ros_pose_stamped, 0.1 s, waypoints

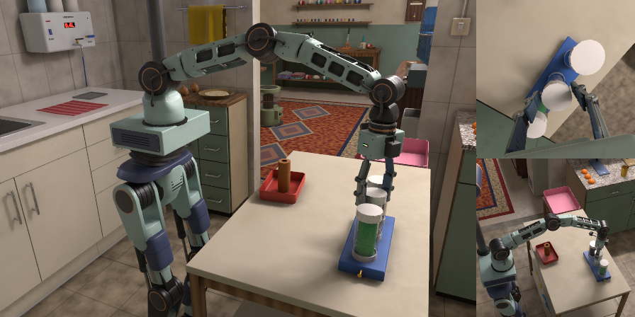R 709 -6 154, 0 -1 -100, 59 81 -1, 73. Base. Camera 829 -948 627, -45 81 -37, 88 48 -2
pose: {position: {x: 0.7092, y: -0.0058, z: 0.1537}, orientation: {x: -0.312, y: -0.950, z: 0.003, w: 0.001}}
gripper: {position: 0.0734}
base: {forward: 0.0000, left: 0.0000, turn_left: 0.000}

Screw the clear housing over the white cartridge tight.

pose: {position: {x: 0.7089, y: -0.0061, z: 0.1545}, orientation: {x: -0.179, y: -0.984, z: 0.003, w: -0.001}}
base: {forward: -0.0005, left: 0.0003, turn_left: 0.000}
